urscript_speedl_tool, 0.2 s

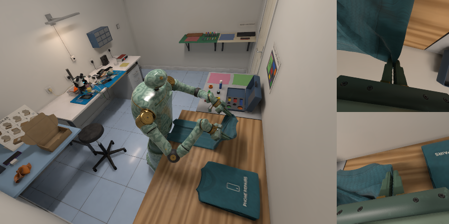R 286 902 670, 79 60 -16, -25 8 -96, 5. L 366 902 897, 69 59 -41, 46 7 88, 5. Base. Camera 1884, -9 67 74, 99 14 0

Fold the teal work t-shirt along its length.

speedl(in_tool([0.022, -0.017, -0.127, 0.01, 0.27, -0.02]), a=5) # right
rq_move(245) # right
speedl(in_tool([-0.022, -0.020, -0.126, 0.03, -0.28, 0.02]), a=5) # left
rq_move(244) # left
set_base([0.000, 0.000, 0.00])
